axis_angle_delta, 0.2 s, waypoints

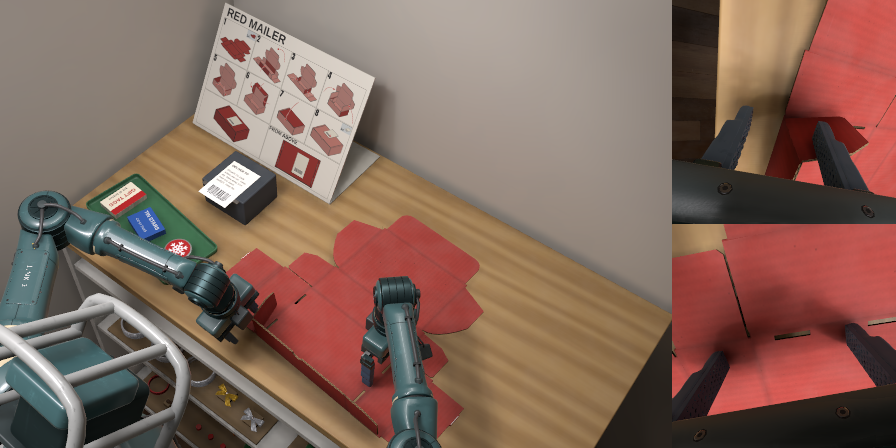R 579 -106 795, 0 0 -100, -100 1 0, 109. L 448 138 834, 32 0 -95, 95 -2 32, 57. Base. Camera -123 -514 2141, 51 39 -76, 62 -78 1

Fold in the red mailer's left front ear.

right position: -0.2 0.1 -0.9; rotation: -0.04 0.60 0.80 0.8; gripper: 11.0
left position: 0.8 -4.2 0.4; rotation: -0.13 -0.99 0.01 2.4; gripper: 4.2
base: 0.0 0.0 0.0
